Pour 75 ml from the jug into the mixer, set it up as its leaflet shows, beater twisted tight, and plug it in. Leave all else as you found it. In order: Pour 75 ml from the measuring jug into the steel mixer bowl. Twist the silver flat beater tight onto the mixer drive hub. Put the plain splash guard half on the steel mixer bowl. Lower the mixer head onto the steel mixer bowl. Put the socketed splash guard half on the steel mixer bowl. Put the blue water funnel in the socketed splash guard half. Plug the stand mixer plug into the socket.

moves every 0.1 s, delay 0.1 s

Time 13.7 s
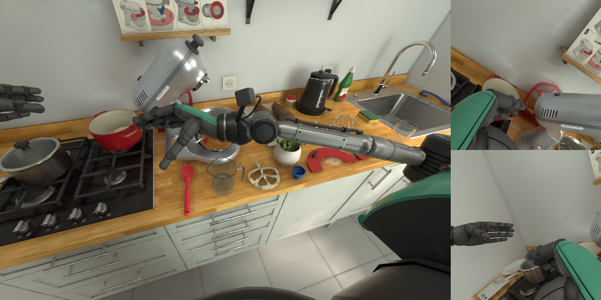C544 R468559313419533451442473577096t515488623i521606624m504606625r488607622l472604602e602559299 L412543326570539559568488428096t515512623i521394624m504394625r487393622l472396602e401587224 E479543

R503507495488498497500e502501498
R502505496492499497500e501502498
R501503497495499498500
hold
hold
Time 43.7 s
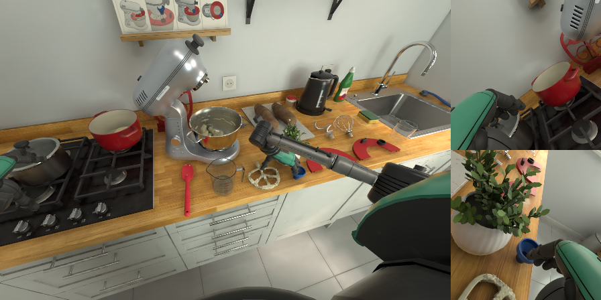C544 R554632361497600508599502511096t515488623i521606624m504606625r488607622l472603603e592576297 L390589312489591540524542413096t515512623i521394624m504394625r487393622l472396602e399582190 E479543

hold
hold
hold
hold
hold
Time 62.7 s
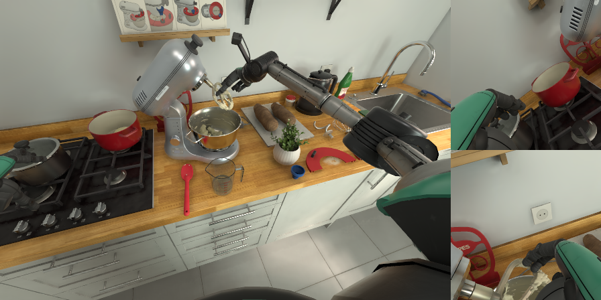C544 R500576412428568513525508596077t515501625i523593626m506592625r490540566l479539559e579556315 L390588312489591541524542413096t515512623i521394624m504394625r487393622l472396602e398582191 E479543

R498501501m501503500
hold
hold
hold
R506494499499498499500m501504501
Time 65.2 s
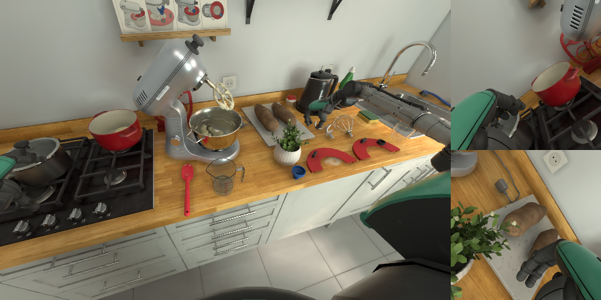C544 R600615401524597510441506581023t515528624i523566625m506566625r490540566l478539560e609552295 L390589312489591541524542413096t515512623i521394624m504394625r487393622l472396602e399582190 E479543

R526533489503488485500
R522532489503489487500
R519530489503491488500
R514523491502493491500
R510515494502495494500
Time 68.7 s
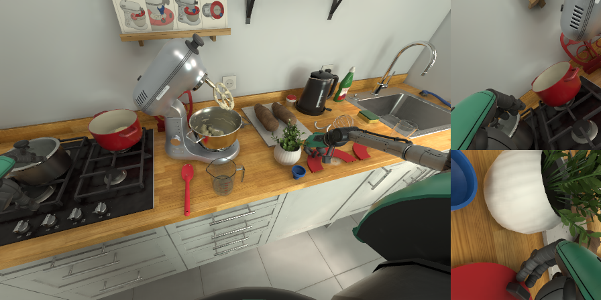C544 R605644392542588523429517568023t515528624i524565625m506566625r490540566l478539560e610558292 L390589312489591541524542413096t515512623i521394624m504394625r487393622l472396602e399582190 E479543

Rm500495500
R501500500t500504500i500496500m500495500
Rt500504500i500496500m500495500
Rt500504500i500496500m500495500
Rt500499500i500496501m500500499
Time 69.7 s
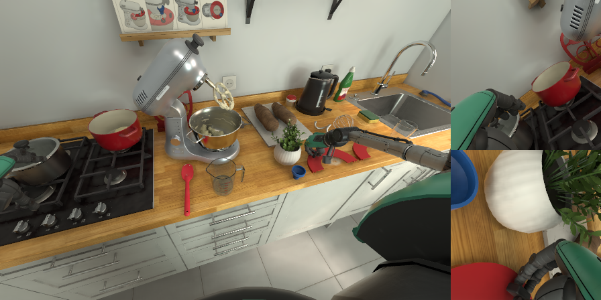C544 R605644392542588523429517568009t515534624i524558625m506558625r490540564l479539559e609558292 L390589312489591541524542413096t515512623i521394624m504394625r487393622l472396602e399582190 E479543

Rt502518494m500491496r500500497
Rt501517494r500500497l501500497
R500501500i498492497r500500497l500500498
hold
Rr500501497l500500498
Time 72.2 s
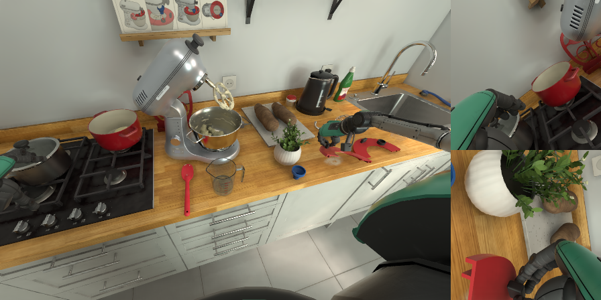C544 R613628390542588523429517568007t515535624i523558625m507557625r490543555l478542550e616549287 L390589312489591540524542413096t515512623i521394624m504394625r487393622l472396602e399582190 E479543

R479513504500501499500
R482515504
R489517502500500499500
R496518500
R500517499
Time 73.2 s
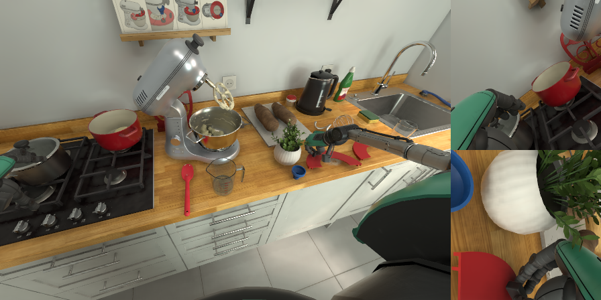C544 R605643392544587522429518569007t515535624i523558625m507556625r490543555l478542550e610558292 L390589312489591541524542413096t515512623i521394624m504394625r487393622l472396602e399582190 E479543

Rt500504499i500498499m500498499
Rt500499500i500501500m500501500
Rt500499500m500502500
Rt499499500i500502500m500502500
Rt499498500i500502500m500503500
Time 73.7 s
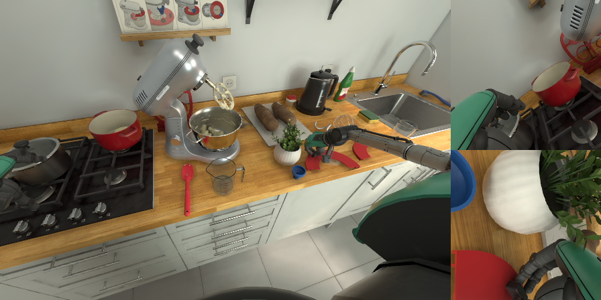C544 R605643392544587522429518569011t516533625i523560626m506558625r490543555l478542550e610558292 L390589312489591540524542413096t515512623i521394624m504394625r487393622l472396602e399582190 E479543

Rt499495500i500506500m500507501r500499501l500499501
Rt500495500r500499502l501497503
Rr500499505l500499504
Ri500501500m500502500r500499504l501498504
Rr500498506l501499505
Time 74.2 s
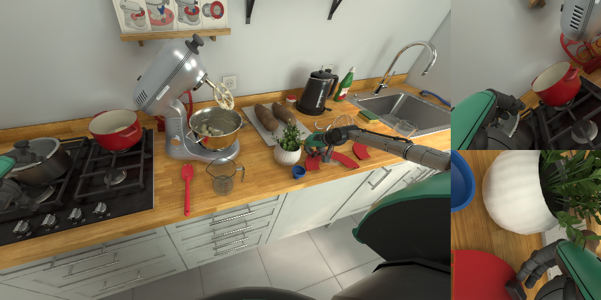C544 R605643392544587522429518569023t515528625i524566626m506565626r490542559l478540554e610558292 L390589312489591541524542413096t515512623i521394624m504394625r487393622l472396602e399582190 E479543

Rr500499505
Rr500499505l500501503
R500500500r500500502l500500502
Rr500500501
hold
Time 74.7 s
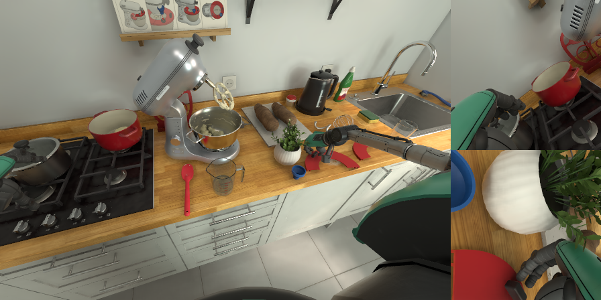C544 R605643392544587522429518569024t515527625i524566626m506566625r490540565l478539559e610558292 L390589312489591541524542413096t515512623i521394624m504394625r487393622l472396602e399582190 E479543

hold
hold
hold
hold
R500499500501504501500
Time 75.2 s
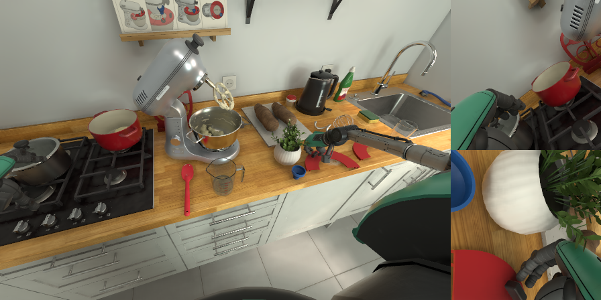C544 R605643392544587522429518569024t515527625i524566626m506566625r490540566l478539559e610558292 L390589312489591541524542413096t515512623i521394624m504394625r487393622l472396602e399582190 E479543

R500499501502508502500
R500500501502510502500
R500500500502511502500
R500500500501510501500
R500500500501508501500
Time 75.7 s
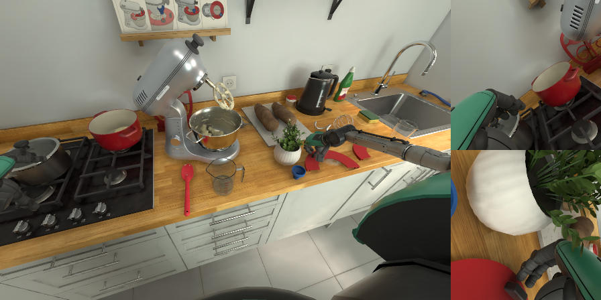C544 R605643392544588518441514579024t515527625i524566626m506566625r490540566l479539559e610558291 L390589312489591540524542413096t515512623i521394624m504394625r487393622l472396602e399582190 E479543

hold
hold
hold
hold
R500503500
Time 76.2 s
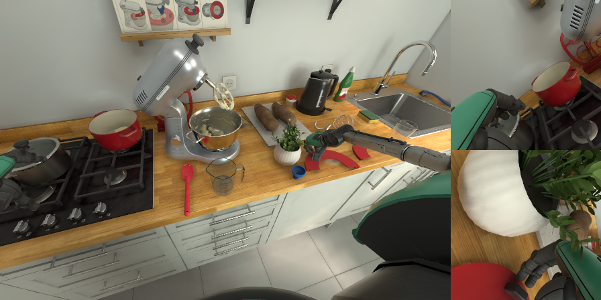C544 R605643392544588516445513582024t515527625i524566626m506566625r490540566l479539559e610558291 L390589312489591541524542413096t515512623i521394624m504394625r487393622l472396602e399582190 E479543

R500505500
R500506500
R501506500
R500499500
R501498499
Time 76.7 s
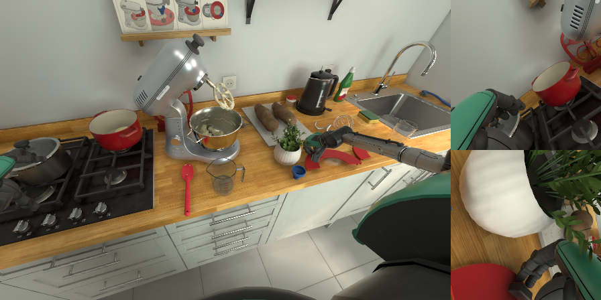C544 R605645392544588517445512582023t515527625i523565625m506566625r490540566l479539559e609560292 L390589312489591541524542413096t515512623i521394624m504394625r487393622l472396602e399582190 E479543

Ri501501500
hold
hold
hold
Rt500505500i500496500m500496500
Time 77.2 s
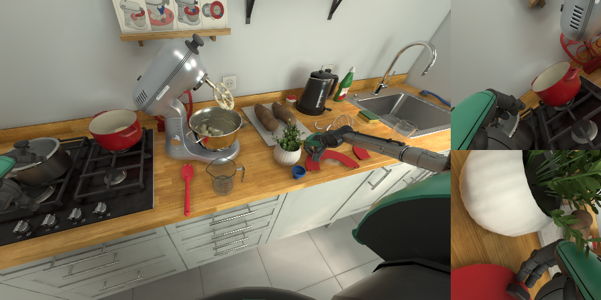C544 R605644392544588516445513582024t515527625i524566625m506566625r490540566l479539559e610559292 L390589312489591541524542413096t515512623i521394624m504394625r487393622l472396602e399582190 E479543

Rt500506500i500495500m500495500
Rt500506500i500495500m500495500
Rt500505500i500495500m500495500
Rt500500499i500495500m500495500
R500500500i500495500m500494500
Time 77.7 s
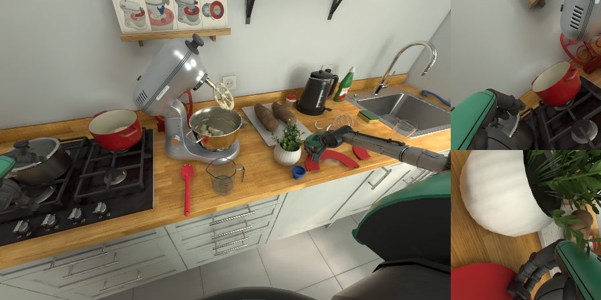C544 R605644392544588516445513582011t515533625i524559626m506559626r490540566l479539559e610559292 L390589312489591541524542413096t515512623i521394624m504394625r487393622l472396602e399582190 E479543

Ri500494500m500500499
Ri500494500
Rt500503499i499499499m500498499
Rt501514496i498495497m499491497r500500499l500501499
Rt503525491i497491495m499487495r500500497l501500497
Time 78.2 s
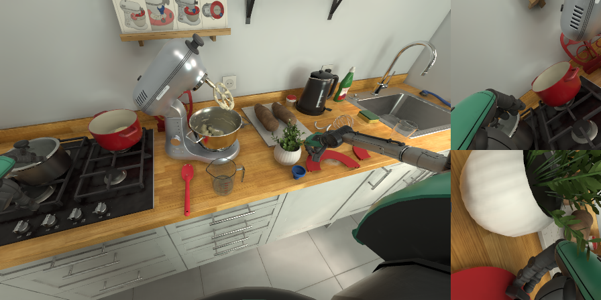C544 R605644392544588516445513582011t515530624i524555626m506557625r490540566l478539559e610559292 L390589312489591541524542413096t515512623i521394624m504394625r487393622l472396602e399582190 E479543

Ri498490496l501501497
Rt502519493i498491496m500491496r500500497
Rt501519494r500500497l501501498
R500500500m499491496l500500498
Rr500500497l500500498
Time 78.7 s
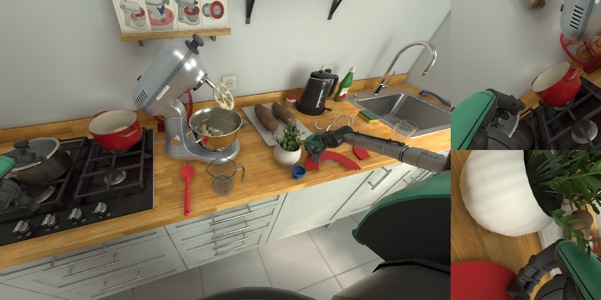C544 R605644392544588516445513582007t515533624i523555625m507555625r490540561l479540555e610559292 L390589312489591541524542413096t515512623i521394624m504394625r487393622l472396602e399582190 E479543

hold
Rr500501497l500501498
hold
hold
R502494500i499491497r500501498l500501498
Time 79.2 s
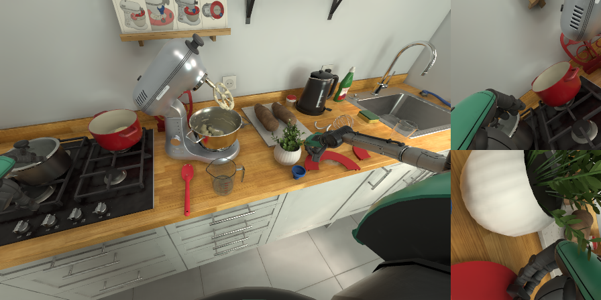C544 R605644392545588516445513582007t515533624i523555625m506555625r490541558l479541553e609559292 L390589312489591541524542413096t515512623i521394624m504394625r487393622l472396602e399582190 E479543

R504488500
R508482499
R511478498r499502499
R513475497t501521492i497490496m499489494
R514474496t501524490i497488495m499488493
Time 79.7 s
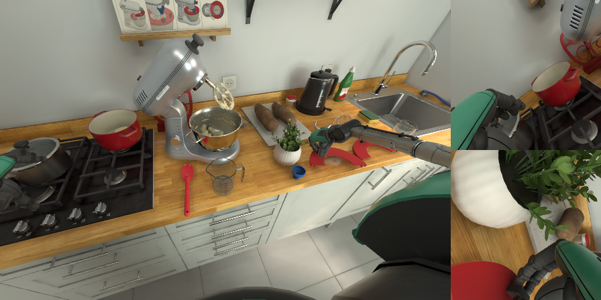C544 R609635391545588516444513582007t515533624i524555625m506555625r490543556l478542551e613553289 L390589312489591540524542413096t515512623i521394624m504394625r487393622l472396602e399582190 E479543

R512478497t502526489i497487494m499487492
R508484498m499487493
R504492499
hold
hold
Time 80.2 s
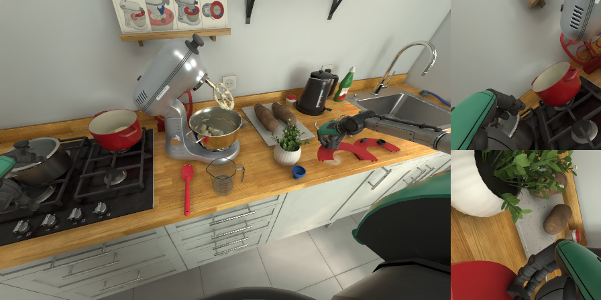C544 R613628390544588516445513582007t515533624i524555625m505555625r490543556l478542551e616549287 L390589312489591541524542413096t515512623i521394624m504394625r487393622l472396602e399582190 E479543

R500488500
R501474500
R502462500
R501455499
R497452492500498500500
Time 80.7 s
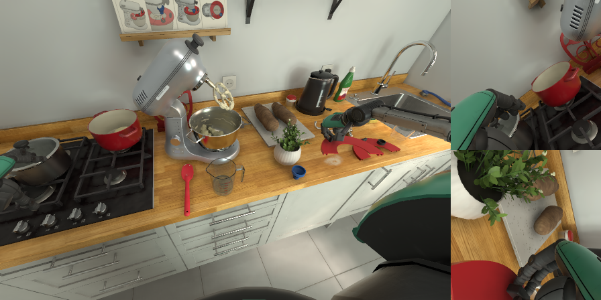C544 R614614390545588516444513582007t515533624i524555625m505555625r490543556l478542551e619543284 L390589312489591540524542413096t515512623i521394624m504394625r487393622l472396602e399582190 E479543

R490454483500494500500
R481458471500489500500
R472463462500486500500
R463470459500484500500t501526490
R457475460500482500500e504472472
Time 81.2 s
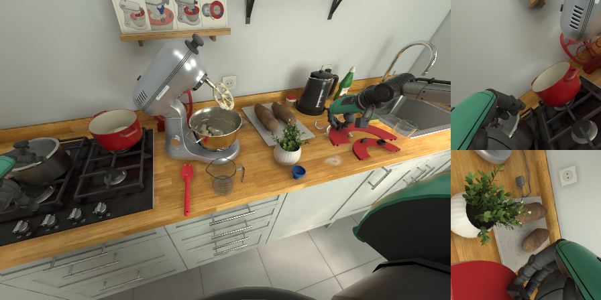C544 R604594378541588525431512572007t515533624i524555625m505555625r490543556l478542551e623527274 L390589312489591540524542413096t515512623i521394624m504394625r487393622l472396602e399582190 E479543

R453481464500482501500
R450485467500482501500
R447489470499481501500
R444491473500481500500
R442495477500481500500
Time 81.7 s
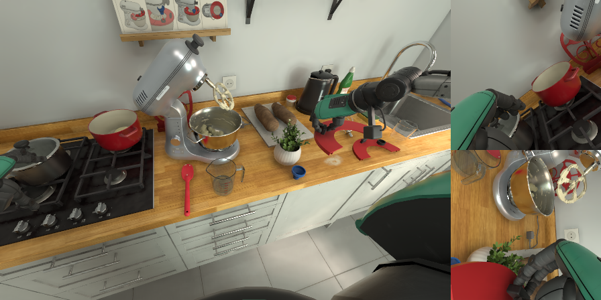C544 R578585360530588538412511545007t514533624i524555625m505555625r490543556l478542551e625516262 L390589312489591540524542413096t515512623i521394624m504394625r487393622l472396602e399582190 E479543

R440497479500481501500
R440499483500481501500
R440500486500482501500
R439502489500482501500
R439504491501482500500t501526489m500486492
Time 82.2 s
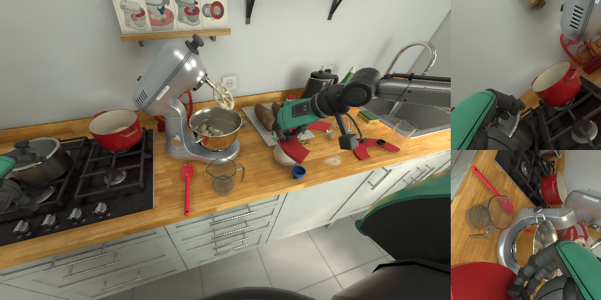C544 R546584351515587546401511513007t514533624i524555625m505555625r490543556l478542551e624523270 L390589312489591540524542413096t515512623i521394624m504394625r487393622l472396602e399582190 E479543

R439505494501482500500
R439506496501482501500
R440506499501483501500
R441507500501483500500e461541539
R444507502501484500500
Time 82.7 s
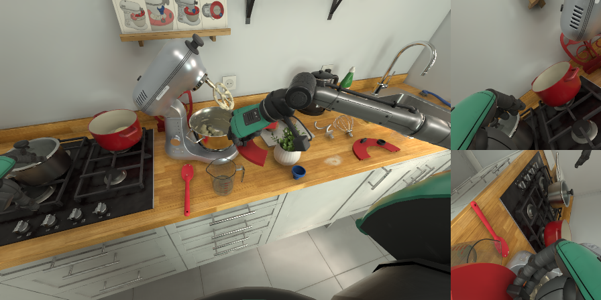C544 R513588348499587550402510481007t514533624i524554625m507555625r490543556l478542551e613549292 L390589312489591540524542413096t515512623i521394624m504394625r487393622l472396602e399582190 E479543

R447507503501485500500
R448508505501485501500
R450508509501485501500
R458509516501488500500
R466508524501491500500
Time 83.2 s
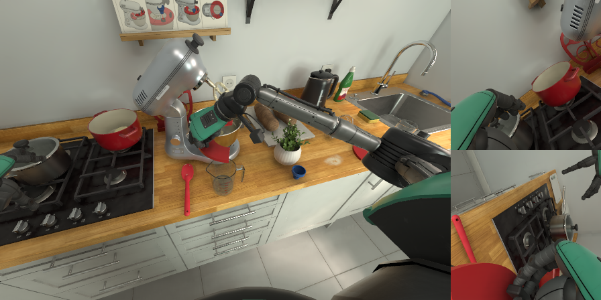C544 R485592352485586548412510455007t514533624i524554625m507555625r490543556l478542551e589562308 L390589312489591540524542413096t515512623i521394624m504394625r487393622l472396602e399582190 E479543

R478508532500494501500
R488506537500497501500
R495506539
R498505538
R500504532
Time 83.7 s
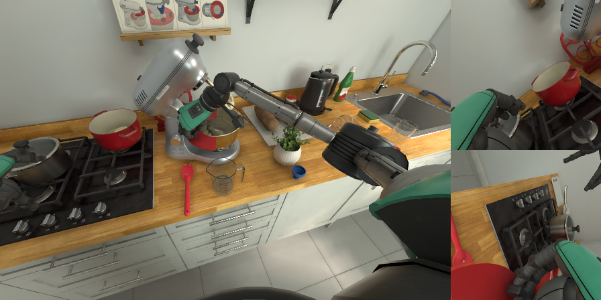C544 R475596369481586547415510448007t514533624i524554625m507555625r490543556l478542551e571564314 L390589312489591540524542413096t515512623i521394624m504394625r487393622l472396602e399582190 E479543

R501503524
R501501513
hold
hold
hold
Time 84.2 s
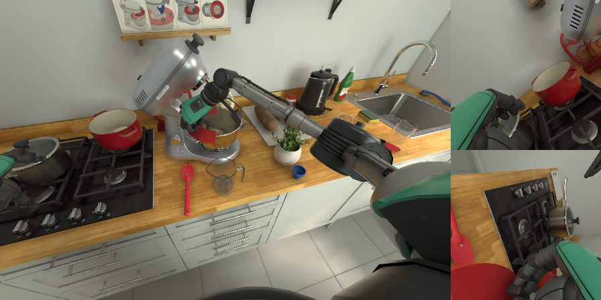C544 R475597377481586547415510448007t514533624i524554625m507555625r490543556l478542551e565563316 L390589312489591540524542413096t515512623i521394624m504394625r487393622l472396602e399582190 E479543

R501500501
Rt502526490i497489496
R499500505501500500500
R497501514501501501500
R496503521501502501500
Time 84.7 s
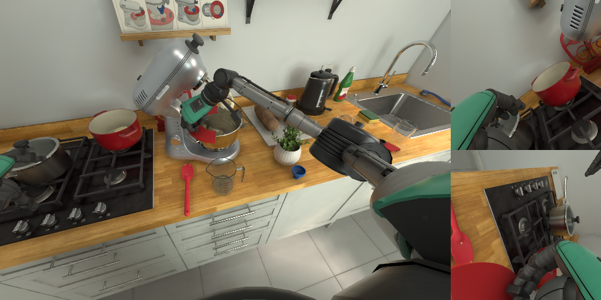C544 R475597379481586548415510448007t515533624i524555625m507555625r490543556l478542551e564563316 L390589312489591540524542413096t515512623i521394624m504394625r487393622l472396602e399582190 E479543

R495503525502503501500
R495503524502502502500
R496504521501502502500
R497504517
R499506513
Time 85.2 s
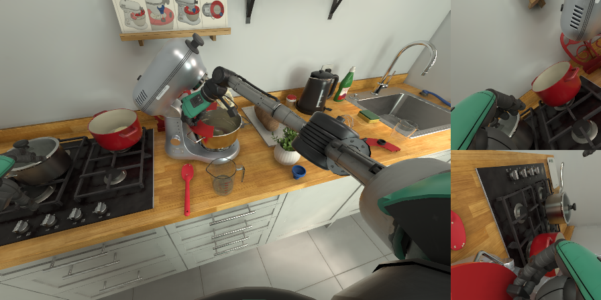C544 R472600391481585550413508452007t515533624i524555625m507555625r490543556l478542551e554560317 L390589312489591540524542413096t515512623i521394624m504394625r487393622l472396602e399582190 E479543

R500505508
hold
R500500500
R500500499501500500500
hold
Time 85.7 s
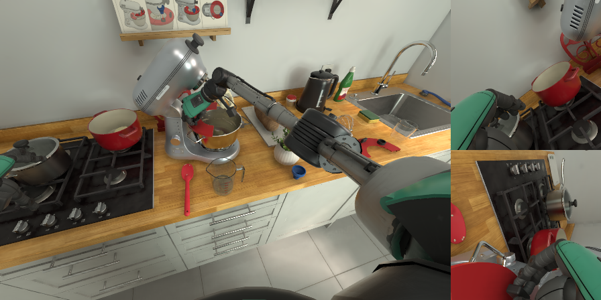C544 R472602394481584550413508452007t515533624i524555625m507555625r490543556l478542551e550559318 L390589312489591540524542413096t515512623i521394624m504394625r487393622l472396602e399582190 E479543

hold
R500501500
R500503500
R500504500
R500505500
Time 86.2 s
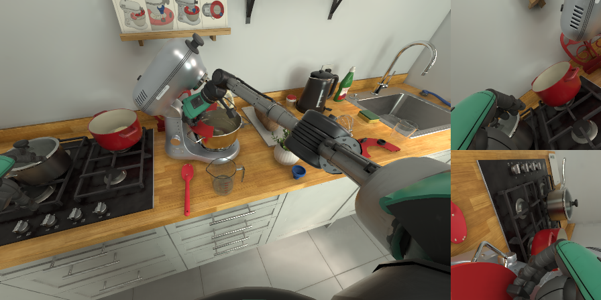C544 R472603394481584550413509452007t515533624i524555625m507555625r490543556l478542551e550559318 L390589312489591540524542413096t515512623i521394624m504394625r487393622l472396602e399582190 E479543

R500505500
R500505500
R500505500
R500499500
hold
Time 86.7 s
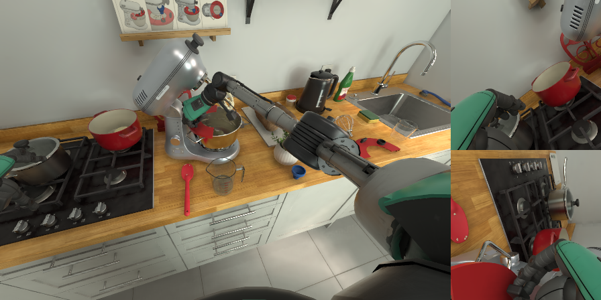C544 R472604395480584551413508452007t514533624i523554625m507555625r490543556l478542551e549560318 L390589312489591541524542413096t515512623i521394624m504394625r487393622l472396602e398582191 E479543

Rt503526489m498485491
hold
hold
R501500499
Rt501521492i498491496m496488493
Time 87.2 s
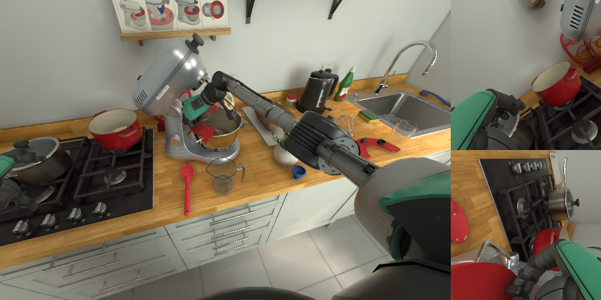C544 R472604394481584550413509452007t515533624i524554625m509554625r490543556l478542551e549560317 L390589312489591540524542413096t515512623i521394624m504394625r487393622l472396602e399582190 E479543

Rt500508498i499497499m498495498
Rt500499500i500501500m501500500
Ri500501500m502501500
Rt500499500i500502500m501502500
Rt500499500i500502500m501502500
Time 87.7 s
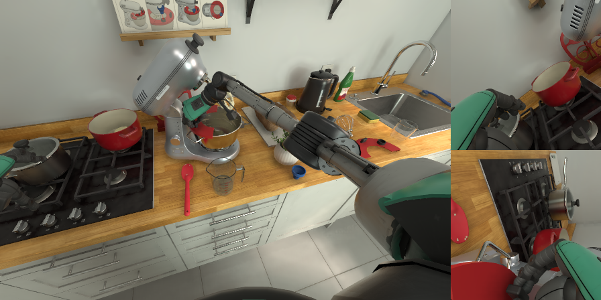C544 R472604394481584551413509452011t515531624i524556625m509556625r490543556l478542551e550560317 L390589312489591541524542413096t515512623i521394624m504394625r487393622l472396602e399582190 E479543

Rt500496500i500506500m501506500r500499501l500500501
Rt500494500i500510500m499509500r500498504l500499504
Rt500497500i500511500m498507500l500499503
Rt500501500i500509500m498504500r500499506l501498505
R500499499i500506500l500500503
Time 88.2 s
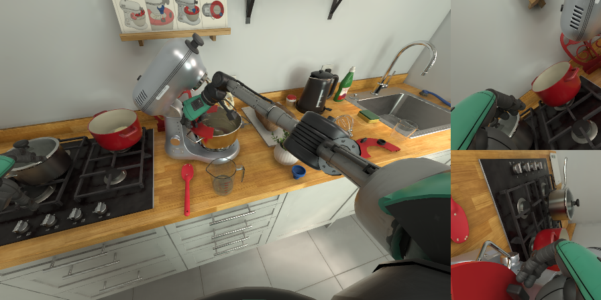C544 R472604394481584551413509452025t515526624i523566625m508565625r490541559l478541554e550560317 L390589312489591541524542413096t515512623i521394624m504394625r487393622l472396602e399582190 E479543

R503494495i500501500m499500500r500500504l500500503
R506489490t500497500i500500501m499503500l500500502
R507486485t500491500i500505500m499509500r500500502
R505486480t500487500i500510500m500513500r500500502l501500501
R502488475l501500501
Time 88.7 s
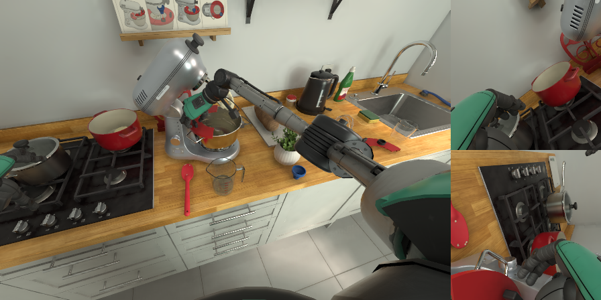C544 R474600389481584551413509452034t515523624i523572625m506571625r490541564l478540558e556562317 L390589312489591541524542413096t515512623i521394624m504394625r487393622l472396602e399582190 E479543

R499491471t500494500r500499501
R497493474m500502500
R497495481l500499501
R498497490
hold
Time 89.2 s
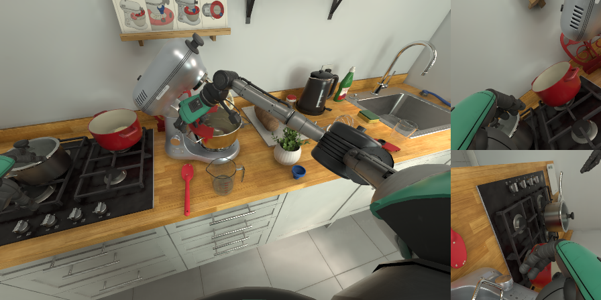C544 R473596377481584551413509452050t515514624i523579625m507579625r490540566l479539559e565565315 L390589312489591541524542413096t515512623i521394624m504394625r487393622l472396602e399582190 E479543

hold
R500490499501503502500t500498500i500502500m500502500
R500478498503507504500t500497500i500503500m500503500
R501465497504511505500
R502457496505515507500
